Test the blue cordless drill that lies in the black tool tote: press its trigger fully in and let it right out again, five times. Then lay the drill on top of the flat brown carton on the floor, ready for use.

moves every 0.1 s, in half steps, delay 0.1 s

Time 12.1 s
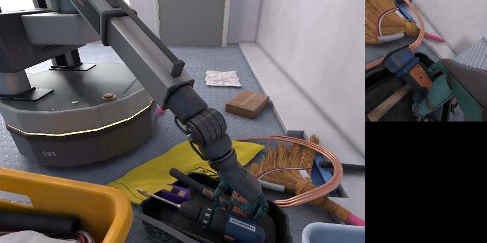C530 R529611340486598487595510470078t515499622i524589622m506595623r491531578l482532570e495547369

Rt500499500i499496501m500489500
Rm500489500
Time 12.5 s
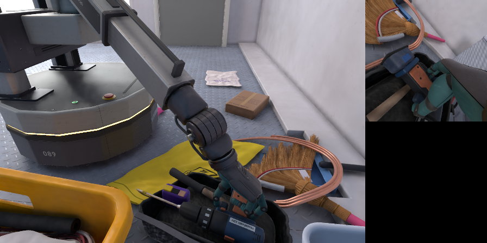C530 R529611340486598487595510470074t515498622i524588623m506585623r491531578l482532570e496546369

Rt501528499i499483500m500494499
Rt501523499m500492499r500499496l502499496
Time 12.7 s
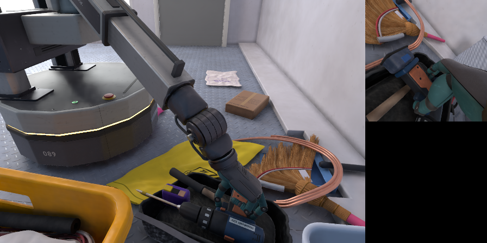C530 R529611340486598487595510470066t515504622i524586623m506585623r492531576l482532568e496546369

Rt502521498i499481499m500489499r500499496l502500496
Rr500499496l501500496
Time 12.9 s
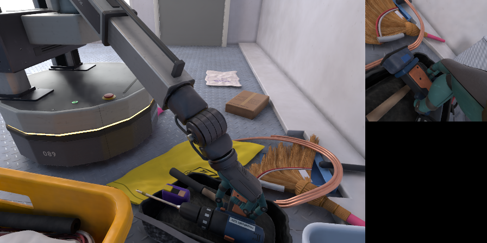C530 R529611340486598487595510470064t515506623i524585623m507584623r492530574l483531565e496546369

Rr500499496l501499496
Rt502522497i498484499r500499496l500499496
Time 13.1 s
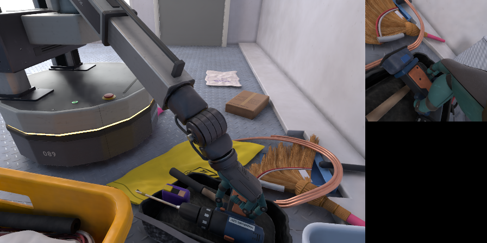C530 R529611340486598487595510470063t515506623i525584623m507583623r492530572l484531562e496546369

Rt502523497r500499496l500500496
Rt501512499i499492500m500496499r500500499l500500499
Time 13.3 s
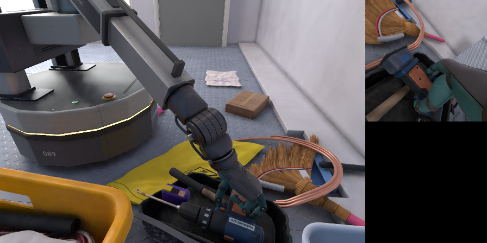C530 R529611340486598487595510470063t515506623i524584623m507583623r492529570l483530560e496546369

Rt500499500i501500500m500499500r500501502l500500502
Rm500501500
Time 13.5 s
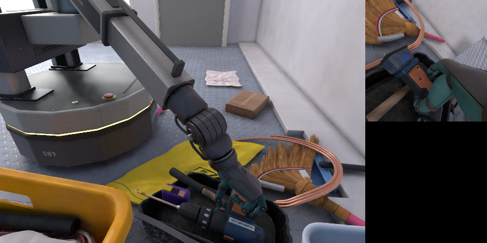C530 R529611340486598487595510470064t515506623i524585623m507584623r492529569l483531559e496546369

Rt500499500i500499500l500500502
Rt500501500i500499500
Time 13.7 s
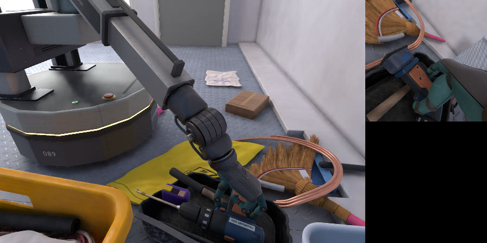C530 R529611340485598487595510470069t515502623i525587623m507586623r492530571l483530561e496546369

Rt500501500m500499500
Rt500498499i499503500m500504500r500500501l500500501
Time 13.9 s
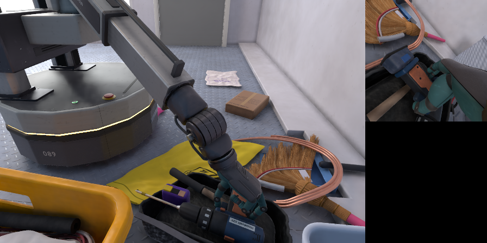C530 R529611340485598487595510470071t515501623i525588622m507586623r492530571l483530561e496546369

Rt500496499i499507499m500510500r500501503l500500502
Rt500494499i498511498m499513500l500500502
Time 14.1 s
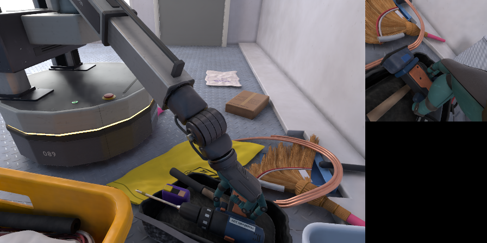C530 R529611341485598487595510470076t515499622i525590622m507588623r492530572l483530561e496546369

Rm499508499r499501505l499501507
Rt500498500i500503500m500502500l499502507
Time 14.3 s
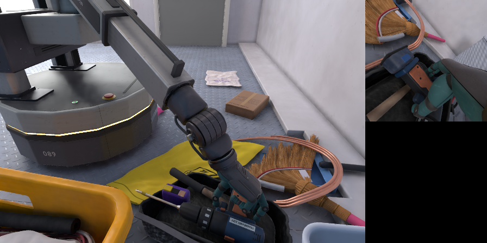C530 R529611340486598487595510470087t515495622i524597621m506597623r492531574l483530563e496546369

Rt500502500l499502506
Rt500504500
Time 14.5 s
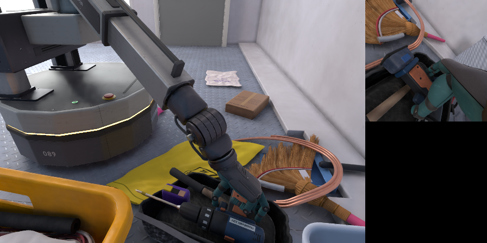C530 R529611340486598487595510470089t515494622i524598621m506598623r491531577l482532568e495547369

Rt500503500
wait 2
Rt500496500i500503499m500504500
Rt500493500i500505498m500506499
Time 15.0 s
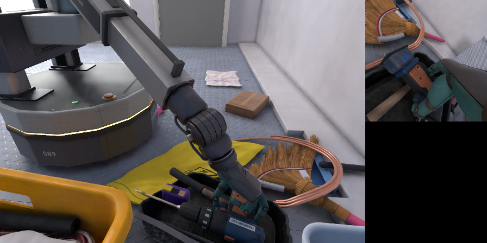C530 R529611340486598487595510470086t515497622i524597621m507598623r491531578l482532569e495547369

Rt500494500m500505500
Rt500498500
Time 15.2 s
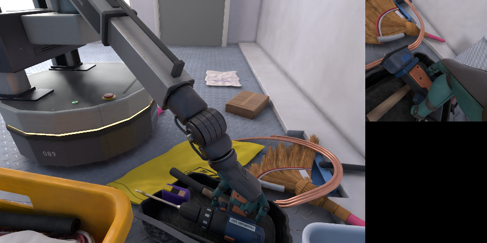C530 R529611340486598487595510470093t515492622i524601620m507602623r491531578l482532569e495547369

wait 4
Rt500504500i500497501m500497500
Rt500508500i500494502m500494500
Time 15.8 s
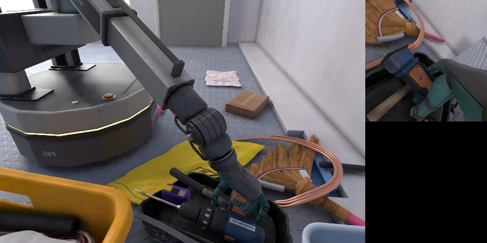C530 R529611340486598487595510470093t515492622i524602620m507603623r491531578l482532569e495547369

Rt500510500i500491502m500491500
Rt500511500i500490502m500490500
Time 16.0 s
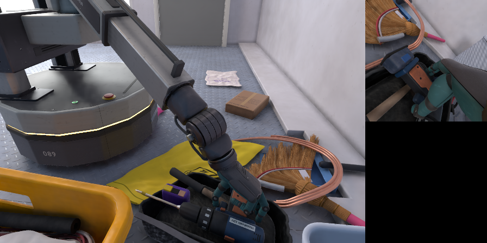C530 R529611340486598487595510470087t515497622i524598621m507599623r491531578l482532569e495547369

Rt500499500i500490502m500489500
Rt500498500i500491501m500489500
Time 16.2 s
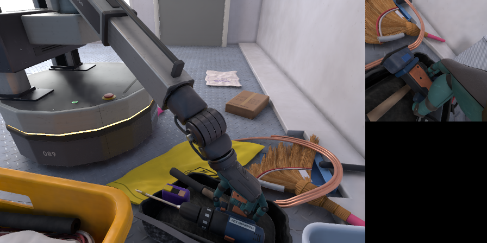C530 R529611340486598487595510470077t515500622i524592622m507593623r491531578l482532569e495547369

Rt500501500i500495501m500493500
Rt500512501i499494501m499500500r500500499l501500500
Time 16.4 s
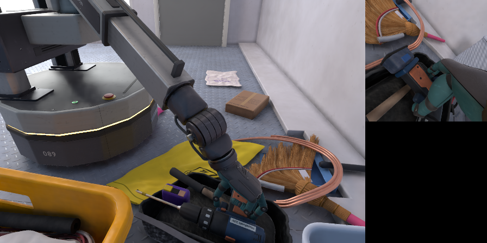C530 R529611340486598487595510470075t515498622i524589623m507587623r491531578l482532569e496546369

Rt501522500i499491501m499497499r501499496l501499497
Rt501527499i499486501m500492499l502499496
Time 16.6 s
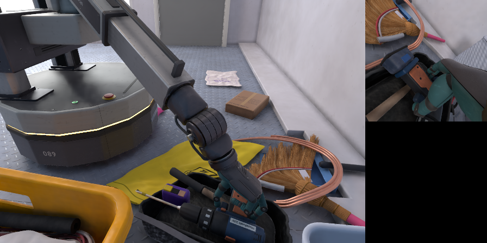C530 R529611340486598487595510470073t515501622i524590623m506587623r491531578l482532569e496546369

Rt502522499i499485501m500491499r500499496
Rt502521498i499482500m500488499r500499496l502500496
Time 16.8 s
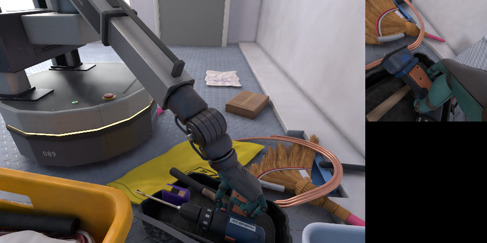C530 R529611340486598487595510470065t515507623i524588623m506585623r492530575l483531566e496546369

Rm500489498r500499496l501499496
Rt502521497i499485499r500499496l501499496
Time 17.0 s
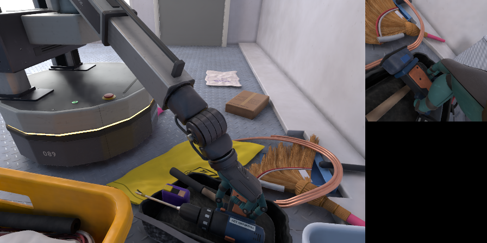C530 R529611340486598487595510470063t515506623i524585623m506584623r492530573l484531564e496546369

Rt502522497i499487500r500499496l500499496
Rm499491499r500499496
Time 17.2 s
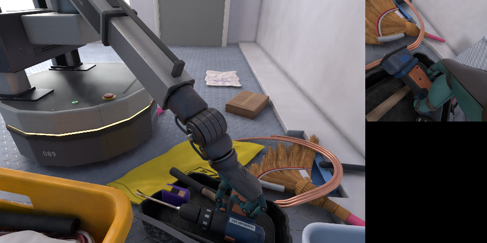C530 R529611340486598487595510470063t515506623i524584623m507584623r492529571l484530561e496546369

Rt501511499i499494500m500495499r500500499l500500499
Rt500499500i500499500m500499500r500501502l500500502
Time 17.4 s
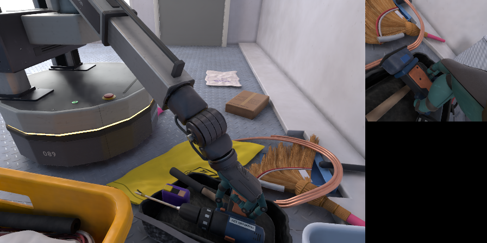C530 R529611340486598487595510470063t515507623i524585623m506584623r492528569l483530559e496547369

Ri500499500m501500500
Rt500499500i500499500m500500501
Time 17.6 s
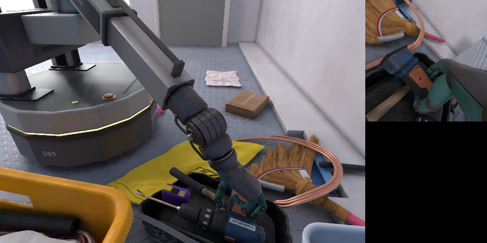C530 R529611340486598487595510470067t515504623i524587623m507586623r492529570l483530560e496546369

Rt500501500i500499500m500499500
Rt500501500i500499501m499500500
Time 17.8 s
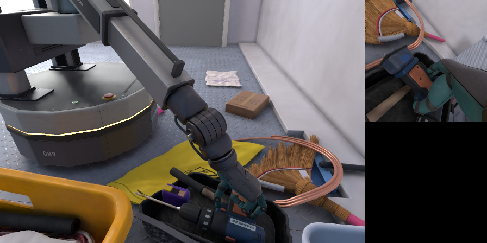C530 R529611340485598487595510470070t515502623i524588623m507587623r492529571l483530561e496546369

Rt500498500i500503500m500504500l500500501
Rt500495499i499507498m500510499r500501503l500501504
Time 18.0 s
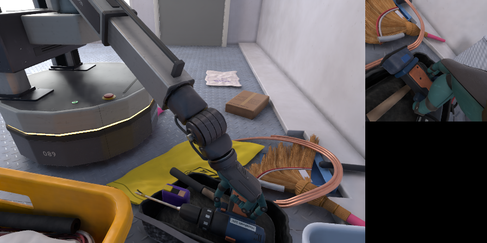C530 R529611340485598487595510470073t515501623i525590623m507588623r492529571l483530561e496546369

Rt500494499i499509498m500511500l499501505
Rm500507500r499501503
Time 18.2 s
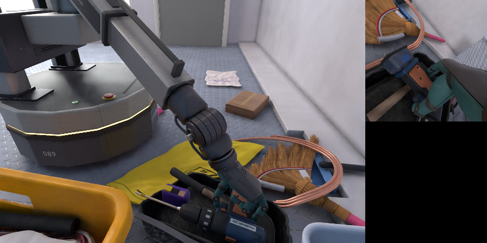C530 R529611340486598487595510470081t515497622i524594622m507594623r492530573l483530563e496546369

Rt500499500i500502499m500502500r499501503
Rt500502500i500499500l500501502
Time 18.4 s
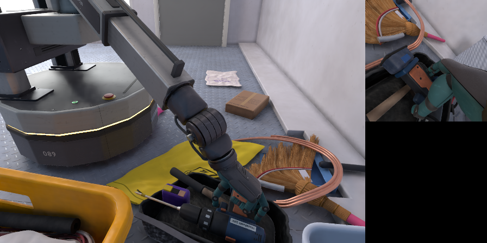C530 R529611340486598487595510470089t515494622i524599621m507598623r491531575l482531566e496547369

Rt500503500r500501502l500501502
Rr500500502l500501504
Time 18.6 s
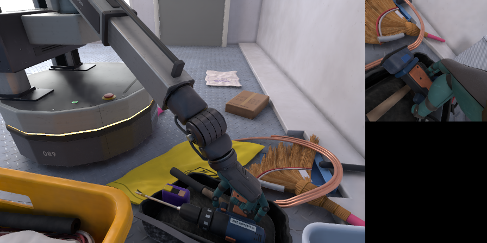C530 R529611340486598487595510470086t515497622i524597621m507598623r491531577l482532567e495547369

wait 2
Rt500504500i500485502m500496500
Rt500507500i500484502m500493500
